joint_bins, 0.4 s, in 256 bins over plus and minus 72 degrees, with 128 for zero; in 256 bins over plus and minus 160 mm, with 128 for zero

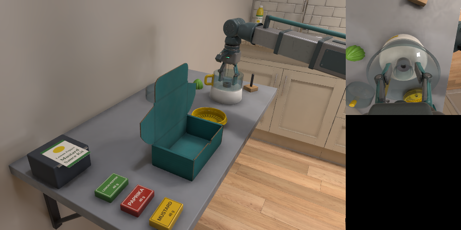R joints 14 95 113 80 0 -95 85, 681 -158 969, 0 0 -100, -99 15 0, 56. Torso joints 650. Base. Camera 333 935 1408, 43 -76 -49, -86 -51 2

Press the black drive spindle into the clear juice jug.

128 131 129 129 128 125 128 154 128 128 128 128
